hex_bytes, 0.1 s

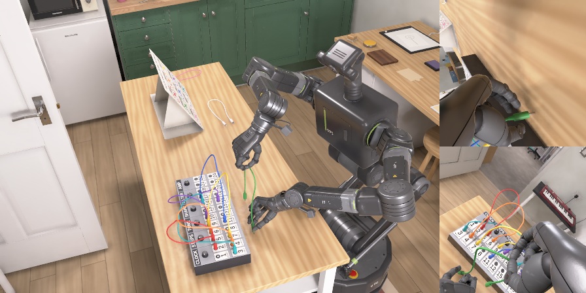R 31 926 1023, 0 100 0, -88 0 -48, 0, tips 18 40 107, 19 52 108, 6 45 62, -10 43 56, -22 42 51. L 46 1176 998, -68 64 -36, 22 -30 -93, 24, tips 15 -27 124, 24 -66 125, 6 -66 125, -10 -41 66, -21 -39 59. Base. Camera 1213, -4 63 78, 100 6 0

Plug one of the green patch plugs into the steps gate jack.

800800800800800800FFF800800800800800800800800800800800800800800800800800800800800800BE8800800800800800800800800800800800800800800800800800800
